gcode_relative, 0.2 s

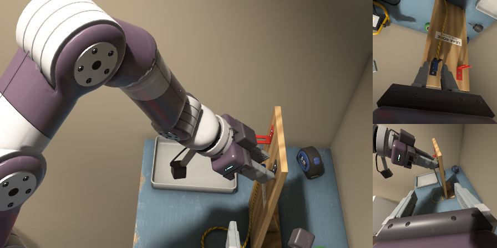R 444 50 339, 51 70 -50, 79 -62 -6, 94. L 533 166 324, 64 -32 -70, 45 90 0, 32. Camera 119 -171 1058, 37 52 -77, 84 -54 4

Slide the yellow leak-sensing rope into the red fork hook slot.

T2 G91 G1 X0.5 Y-0.4 Z-0.2 A0.3 B-0.3 C0.0 S0.0
